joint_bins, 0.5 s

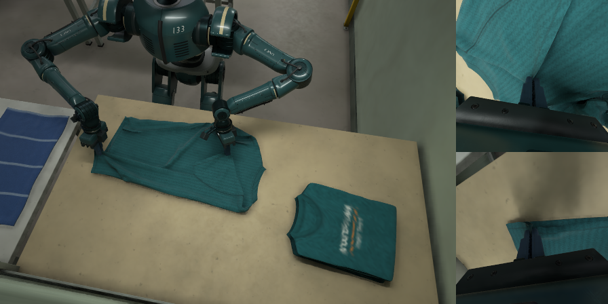R joints 84 48 -98 106 -113 73 156, 495 -208 851, 27 -3 -96, -96 5 -27, 3. L joints 91 67 -113 129 -123 76 12, 386 295 844, 27 17 -95, -80 -51 -32, 3. Torso joints 363. Base. Camera 964 414 1934, -47 -9 -88, -21 98 1

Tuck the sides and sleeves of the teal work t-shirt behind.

123 130 126 133 116 123 137 12 123 126 126 130 116 128 135 11 128 128 128 128
